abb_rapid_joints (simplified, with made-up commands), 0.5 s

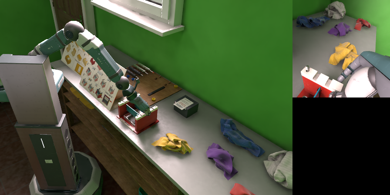R joints 106 47 96 1 42, -91 -631 982, 35 -23 -91, -75 -65 -12, 14, tips 15 27 125, 15 67 125, 7 43 72. Torso joints 747. Base. Camera -1179 -617 1890, 80 -1 -59, 1 -100 2
MoveAbsJ [106.4,46.7,95.5,0.8,41.8], v10, fine, tool0;
g_MoveTo 13.6;
Set_thumb [14.8,26.7,124.6];
Set_index [14.7,67.1,125.5];
Set_middle [6.7,43.4,72.4];
Set_torso [747.4];
Set_base [0.0,0.0,0.0];

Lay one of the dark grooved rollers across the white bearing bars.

MoveAbsJ [103.8,40.3,97.1,5.5,41.2], v150, fine, tool0;
g_MoveTo 19.1;
Set_thumb [14.8,22.6,124.6];
Set_index [14.7,71.1,125.5];
Set_middle [5.7,43.5,74.1];
Set_base [-0.1,0.0,0.0];
